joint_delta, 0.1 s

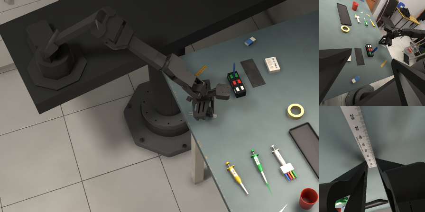R joints 43 46 79 8 32 -16, 480 -65 15, 24 32 -92, -79 61 0, 14. L joints 28 -51 152 38 24 154, 273 297 289, 61 -62 -49, -56 -78 27, 66. Camera 1294 -618 1630, -49 21 -85, 47 88 -5

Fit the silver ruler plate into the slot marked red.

R478470562597488307499
